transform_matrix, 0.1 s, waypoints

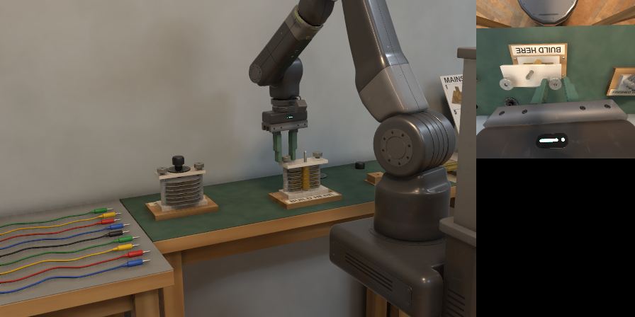R 486 59 121, 0 0 -100, -7 100 0, 31. Base. Camera -826 749 494, 89 -38 -25, -40 -92 -3
matrix: -0.997 -0.072 -0.001 0.486 -0.072 0.997 -0.004 0.059 0.001 -0.003 -1.000 0.121; gripper: 0.031
base: 0.000 0.000 0.000

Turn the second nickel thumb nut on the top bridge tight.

matrix: -0.997 -0.072 -0.001 0.486 -0.072 0.997 -0.004 0.059 0.002 -0.003 -1.000 0.120; gripper: 0.015
base: 0.001 0.000 0.001
